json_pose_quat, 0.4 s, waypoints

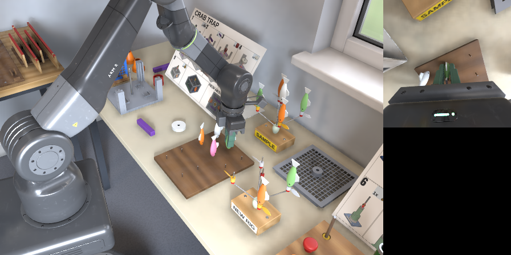R 581 103 811, 0 0 -100, -14 -99 0, 13. Base. Camera 168 -626 1548, 28 72 -64, 93 -36 1
{"arm": {"position": [0.581, 0.103, 0.811], "rotation": [0.001, -0.997, 0.071, -0.001], "gripper": 0.013}, "base": [0.000, 0.000, 0.000]}

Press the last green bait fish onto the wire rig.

{"arm": {"position": [0.573, 0.085, 0.957], "rotation": [-0.002, -0.983, 0.185, 0.003], "gripper": 0.000}}
